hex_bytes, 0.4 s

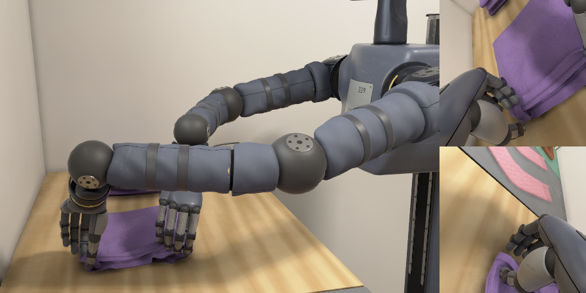R -73 394 879, -17 98 -4, 4 -3 -100, 26, tips 15 26 124, 21 67 125, 4 67 125, -12 68 122, -28 70 109. L -238 394 841, -14 99 -2, 28 2 -96, 26, tips 15 -27 124, 21 -68 125, 4 -67 125, -13 -68 122, -28 -70 109. Base. Camera 1226, 0 23 97, 100 2 0

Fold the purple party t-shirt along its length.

800800800800800800DED8018158018007C18018007C18018007C080180B7B380180280481A800800800DFE8017E08008008268018008428018008408017FE83E801800800800
